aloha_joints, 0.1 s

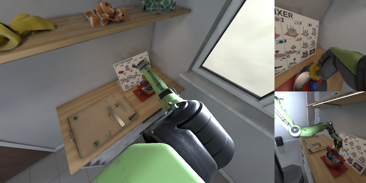R joints 25 36 75 -84 61, 535 -530 202, 0 -2 -100, 32 -95 2, 9, tips 15 34 124, 23 58 125, 6 59 125, -10 42 56. Torso joints 853. Base. Head -41 53. Camera 106 -49 800, 46 -40 -80, -65 -76 0
[0.428, 0.635, 1.309, -1.459, 1.059, 0.10, 0.015, 0.034, 0.124, 0.023, 0.058, 0.125, 0.006, 0.059, 0.125, -0.010, 0.042, 0.056, 0.853, 0.000, 0.000, 0.000, -0.713, 0.919]

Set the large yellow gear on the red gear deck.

[0.427, 0.633, 1.306, -1.455, 1.058, 0.00, 0.017, 0.053, 0.117, 0.022, 0.048, 0.122, 0.005, 0.050, 0.121, -0.010, 0.041, 0.057, 0.853, 0.000, 0.000, 0.000, -0.711, 0.919]
